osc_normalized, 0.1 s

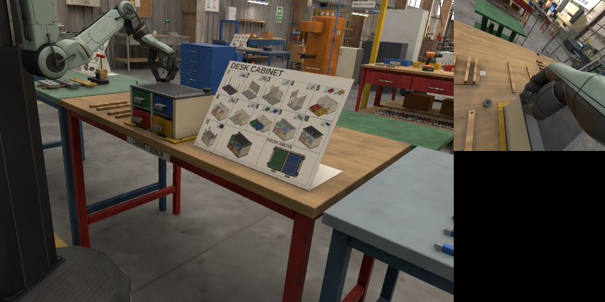R 282 384 1028, 5 3 -100, 89 44 5, 16, tips 14 38 148, 33 72 150, 8 73 149, -13 52 68. Base. Camera 885 -851 1233, -24 91 -34, 96 28 6

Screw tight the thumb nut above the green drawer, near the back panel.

[0.000, 0.000, 0.000, 0.000, 0.000, 0.000, 0.72, 0.006, -0.008, 0.001, 0.000, 0.014, 0.001, 0.001, 0.014, 0.001, 0.000, 0.000, 0.000, 0.000, 0.000, 0.000]
